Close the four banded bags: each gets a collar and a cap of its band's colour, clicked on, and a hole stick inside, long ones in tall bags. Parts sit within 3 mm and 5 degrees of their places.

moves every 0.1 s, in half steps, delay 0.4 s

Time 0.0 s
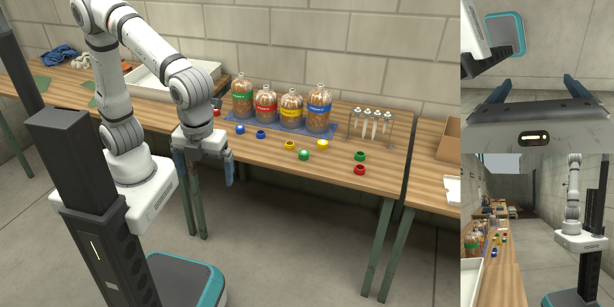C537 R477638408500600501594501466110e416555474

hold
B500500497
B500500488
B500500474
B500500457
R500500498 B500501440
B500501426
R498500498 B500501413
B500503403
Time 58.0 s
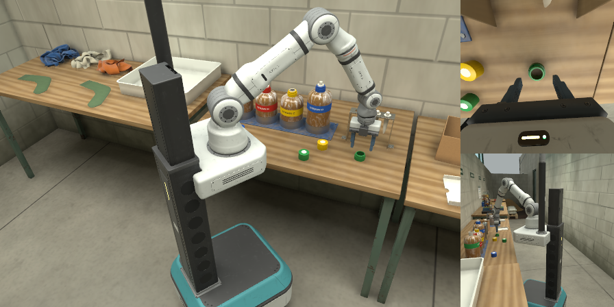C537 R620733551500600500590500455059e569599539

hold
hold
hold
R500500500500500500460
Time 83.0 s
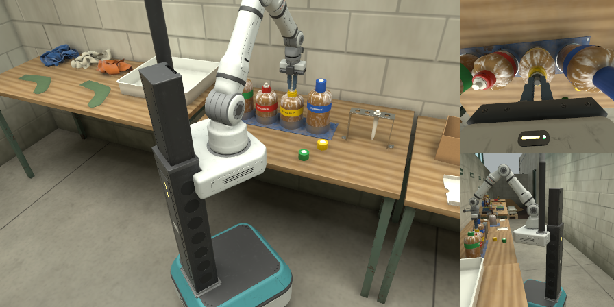C537 R558696626500600500590500455012e520573570

hold
hold
hold
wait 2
R500472500500500500540
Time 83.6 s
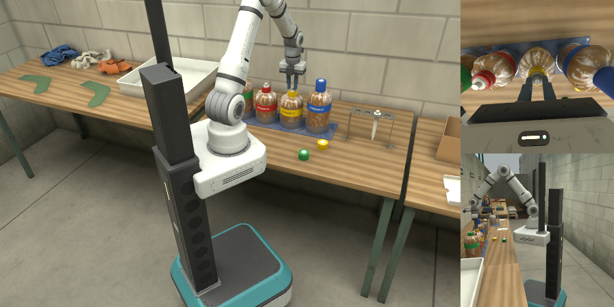C537 R558696626500600500590500455022e520573570

R503444495500500500540
R515430468500500500533
R531440438
R544470414
R550500403
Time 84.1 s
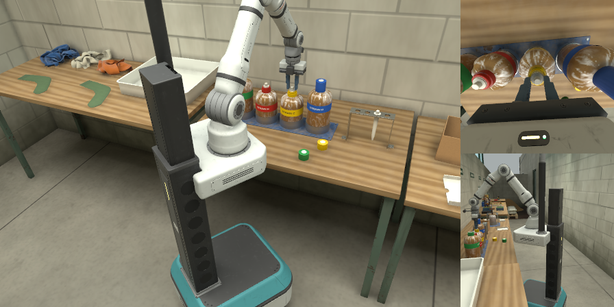C537 R559691626500600500590500455040e518570567

R551524400
R552536402
R548546405
R547556409
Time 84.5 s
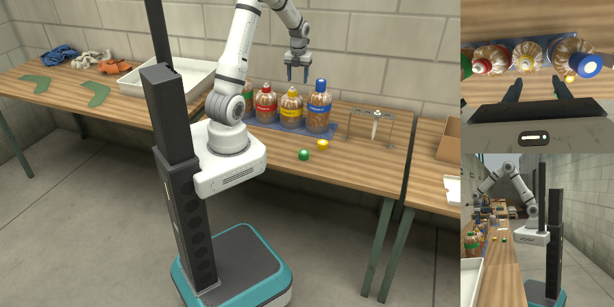C537 R565683613500600500590500455064e518565557

R543566417
R539578426
R533588437
R527598449
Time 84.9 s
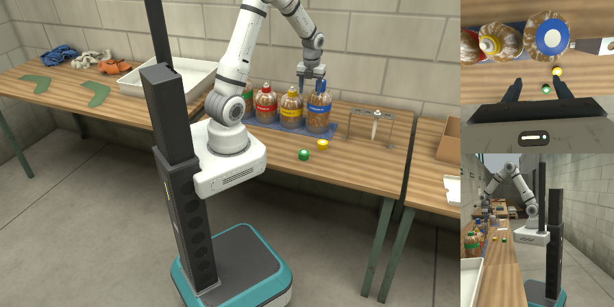C537 R575691593499600500590501455064e526566551

R520606463
R513606477
R508588488
R503562495
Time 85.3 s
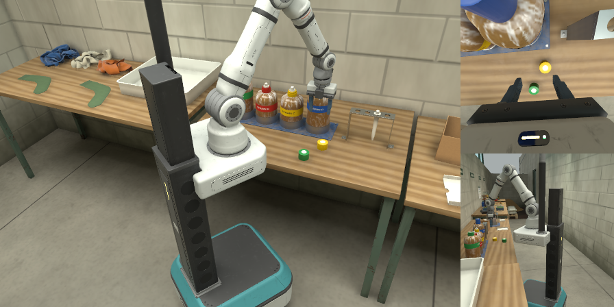C537 R584710577499600500590501455064e539574551

R500532498
hold
hold
hold
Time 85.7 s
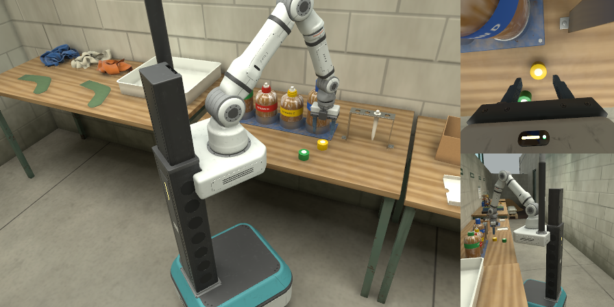C537 R586729574500600500590500455064e551585555

hold
R500524500500500500493
R502550500
R502560500
R502550500
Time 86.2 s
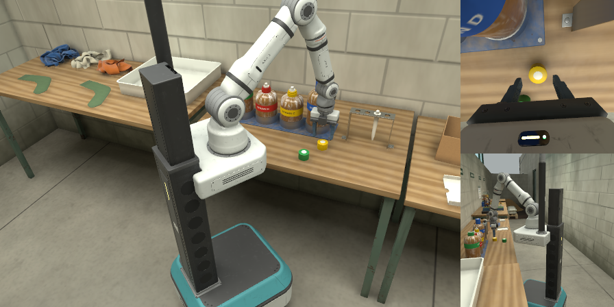C537 R585730574500600500589500455064e552586556

R500534498
R500522498
hold
R500502500
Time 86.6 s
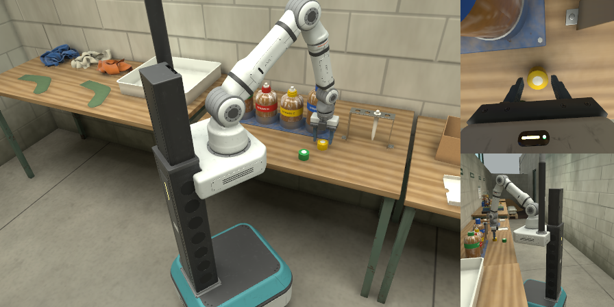C537 R586740574500600500590500455057e557594558

hold
R500500500500500500460
R500500500500500500460
R500500500500500500460
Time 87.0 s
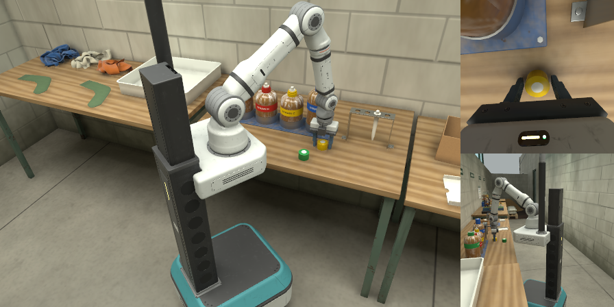C537 R586743574500600500589500455057e559596559

hold
R500498500500500500460
R500498500500500500490
R500500500500500500490
R500500500500500500490
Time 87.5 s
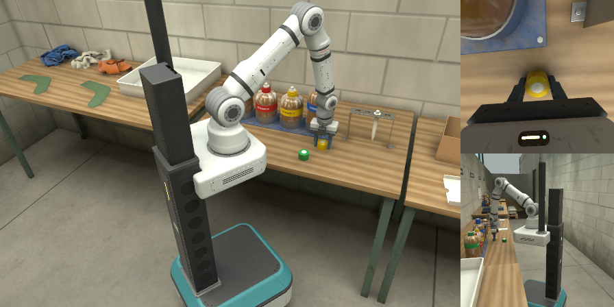C537 R586743574500600500589500455045e559596559

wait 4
R498474500
R498444500
R497414503
R495400505
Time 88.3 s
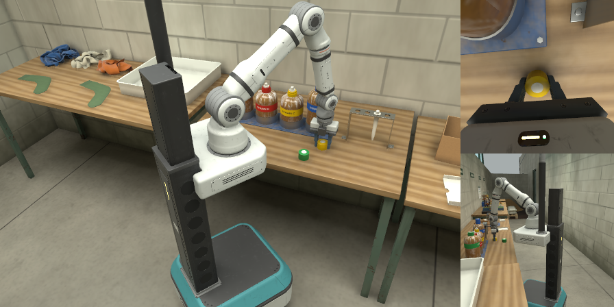C537 R586743574500600500589500455044e559596559

R494392510
R491392514
R486394522
R484398530
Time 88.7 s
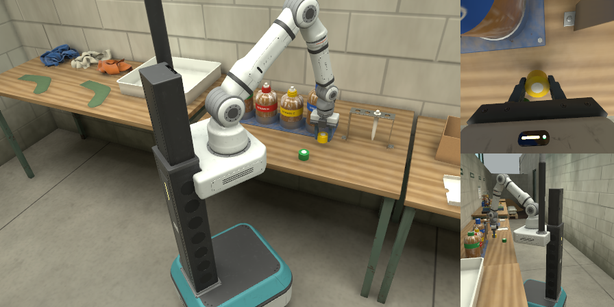C537 R585728574500600500589500455044e550584555

R479404542
R475410551
R467420563
R461430572
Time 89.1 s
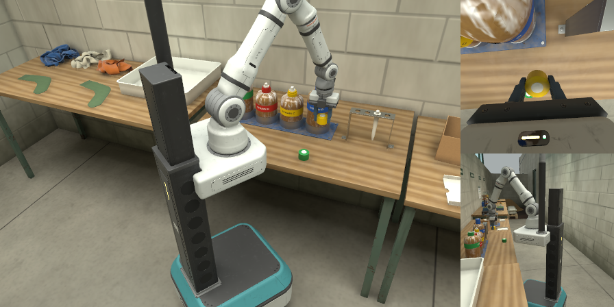C537 R583706579500600500589500455044e536572551

R457446583502500500500
R454460588
R451476593
R450486595
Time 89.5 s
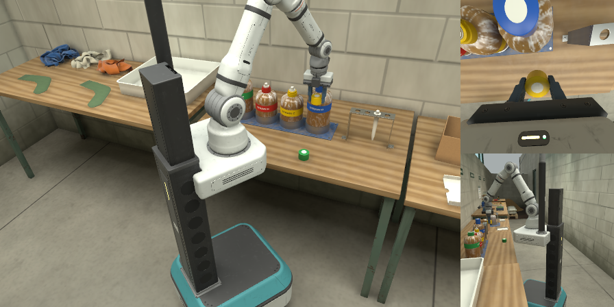C537 R577689591500600500589500455044e524565550

R450498597
R454506595
R461512574
R474514549
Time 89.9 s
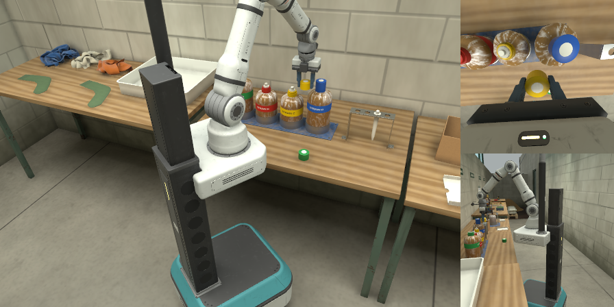C537 R567683610501600500589499455044e518565556

R487510523
hold
hold
hold
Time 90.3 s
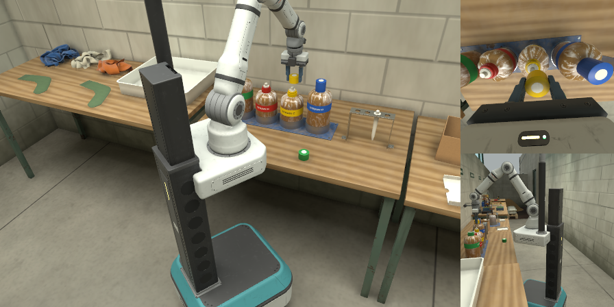C537 R559685625501600500589499455044e517568565

hold
hold
R500518500
R502538500
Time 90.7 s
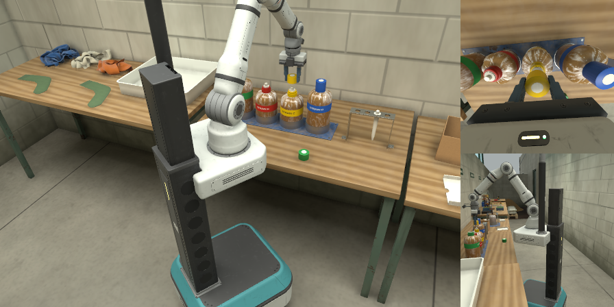C537 R558686626500600500589500455044e517569566

R502548500
R500546502
R500540500
R500538500
R500534500
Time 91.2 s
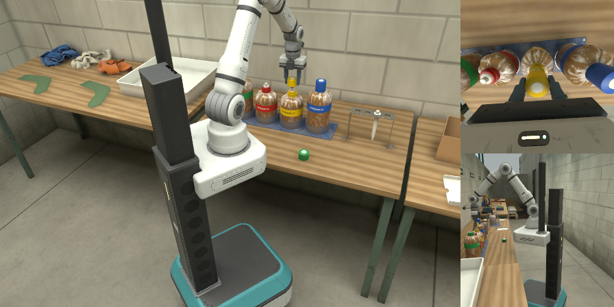C537 R559692626500600500589500455044e519571568

R498530498
R500526500
hold
hold
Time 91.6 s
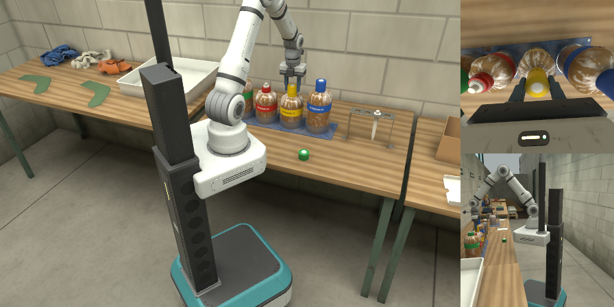C537 R559699626500600500589500455044e521574572

R500514500
R500502500500500500510
R500500500500500500508
hold
hold
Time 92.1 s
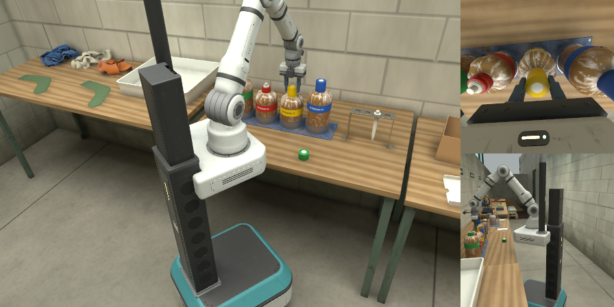C537 R559699626500600500589500455044e521574572

hold
hold
hold
R500470500
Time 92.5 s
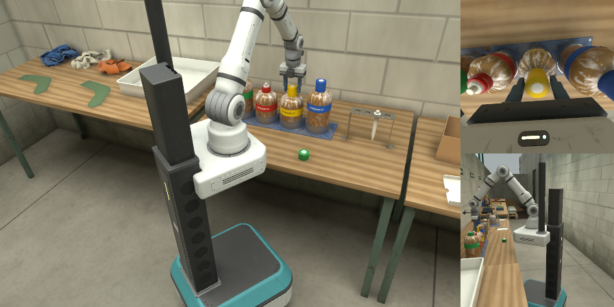C537 R559699626500600500589500455052e521574572

R502440500502500500476
R510412491
R527406482500500500500
R554418467
R578440454
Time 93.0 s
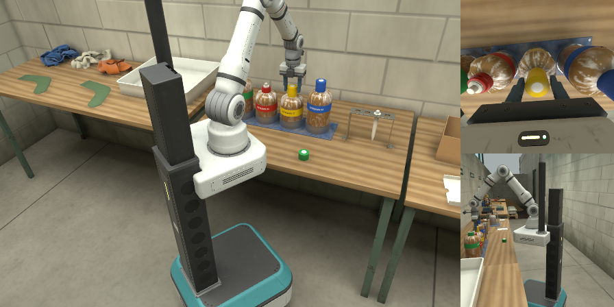C537 R559695626500600500589500455052e519572569

R592464444
R597482441
R599496441
R601502440498500498500
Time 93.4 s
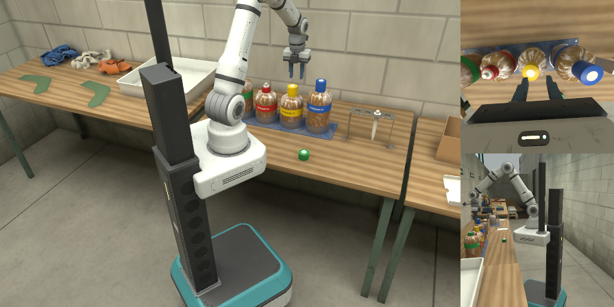C537 R569677620500600501590500455028e519567560

R601508440
R599512441
R599518441
R599520441
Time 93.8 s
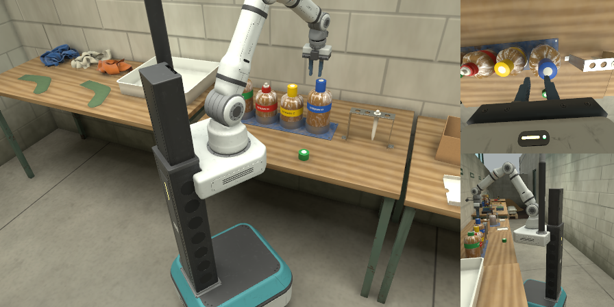C537 R589675608500600501590501455028e527569556

R597522441
R595524441498502500500
R596530443
R594536444
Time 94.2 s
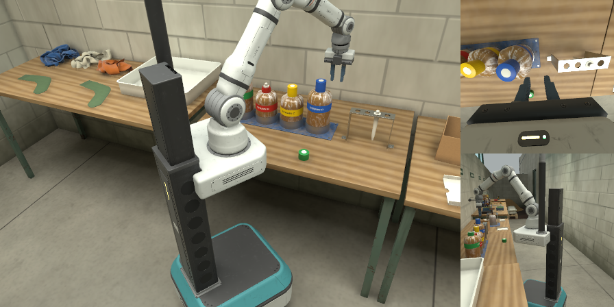C537 R607678598500600501590500455028e539575553

R588548447
R580558453
R555560469
R529550483
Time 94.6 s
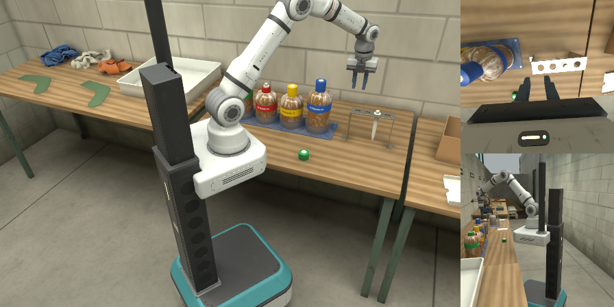C537 R627683586499600500589501455028e553585550

R509528494
hold
hold
hold
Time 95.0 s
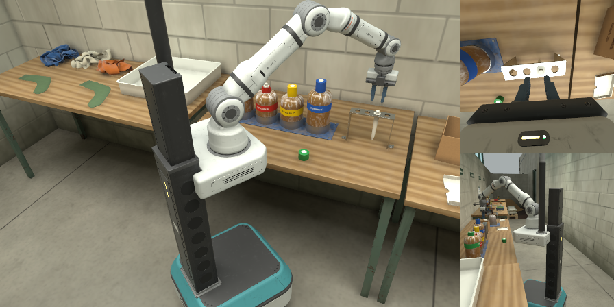C537 R641695578499600500589501455028e563595549

hold
hold
R500516500500500500497
R500532500
R498540498
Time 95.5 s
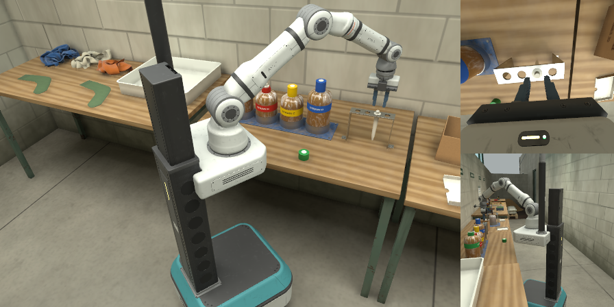C537 R642697577500600500589500455028e563596549

R500534500
R500524500
R500514500
R500504500
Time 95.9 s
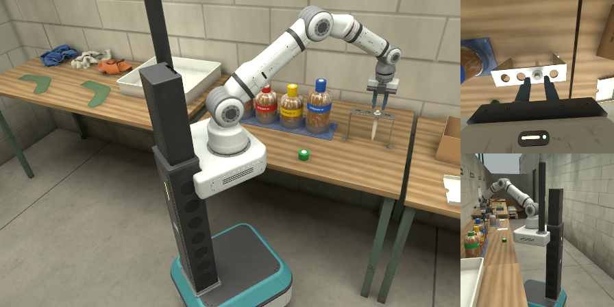C537 R642702577500600500589500455025e565598549

hold
R500498500500500500475
R500500500
hold
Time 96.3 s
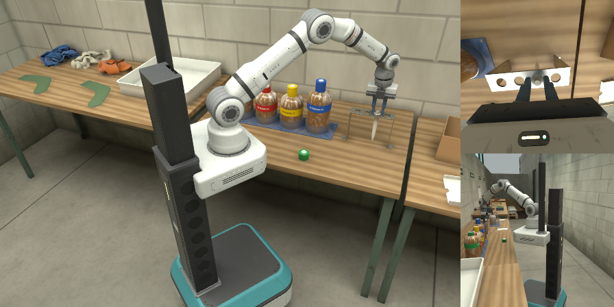C537 R641706577500600500589500455025e566600550

hold
hold
hold
hold
hold
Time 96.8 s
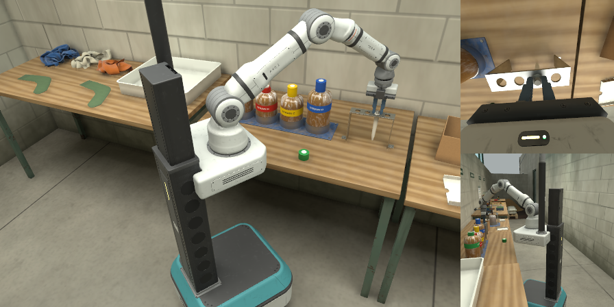C537 R641706577500600500589500455013e566600550

R500472500
R500442500
R500408498
R498394498
R498384498
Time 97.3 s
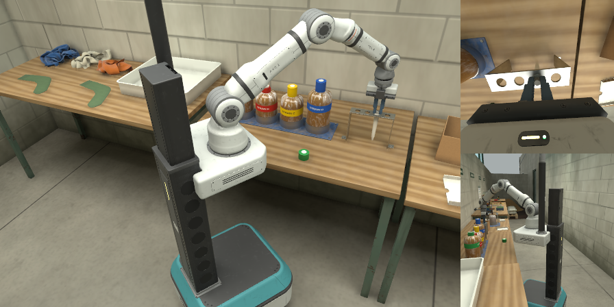C537 R641705577499600500589500455012e565599550

R498384500
R496386501
R491388504
R474392514
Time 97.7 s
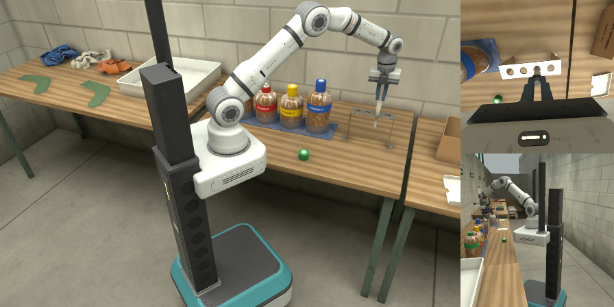C537 R641684577500600500589500455012e560591547

R456398524
R438414535
R423430542
R412448547
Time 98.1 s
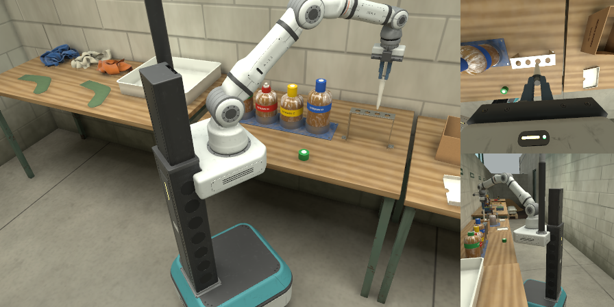C537 R638658579500600500589500455012e554584546

R405462552
R402474555
R402482555
R399488554
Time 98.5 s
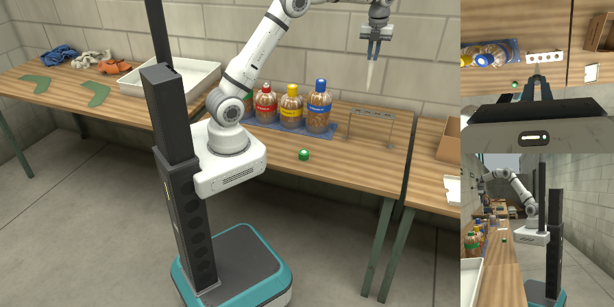C537 R625646586500600500589500455012e541574547

R400494556
R400496556
R400498556
R400498556
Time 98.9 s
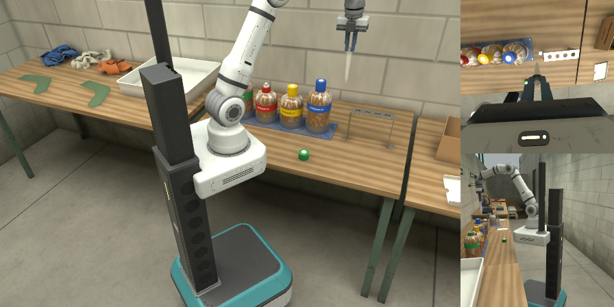C537 R604642598500600500589500455012e527566548

R400500556
R400500556
R400500556
R398500556
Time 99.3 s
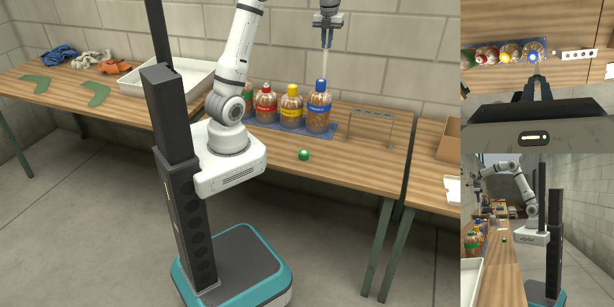C537 R584641609500600499589500455012e516562548

R400500556
R400500556
R400498556502498502500
R398498556
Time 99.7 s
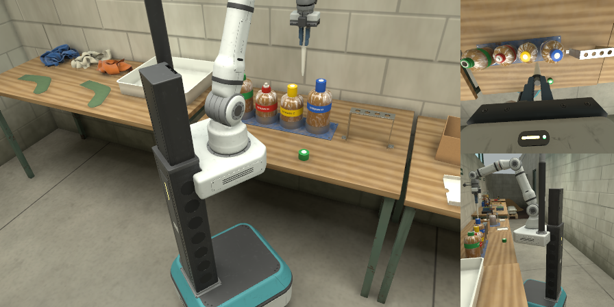C537 R563641620500600499589499455012e507559549

R400500556
R400502556
R400504556
R400504556
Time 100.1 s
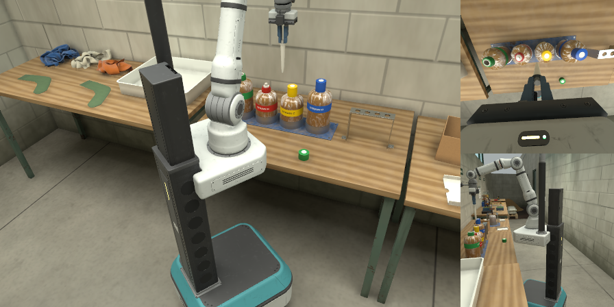C537 R542641632500600500590500455012e501559551

R400506556
R400510556
R405516552
R427524539
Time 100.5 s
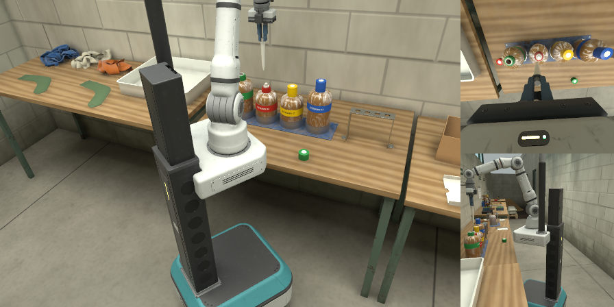C537 R519642644500600500590499455012e496560556

R456526524
R482518510
R495506503
hold
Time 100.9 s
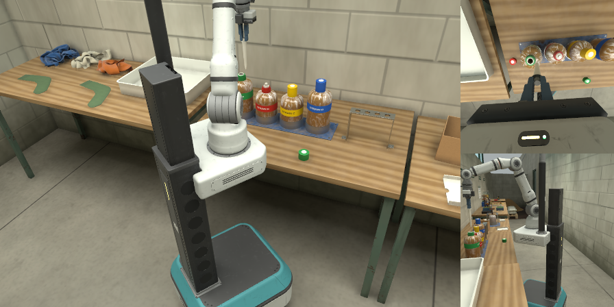C537 R502646654501600500590499456012e491562564

hold
R500518500
R500540500
R500564502
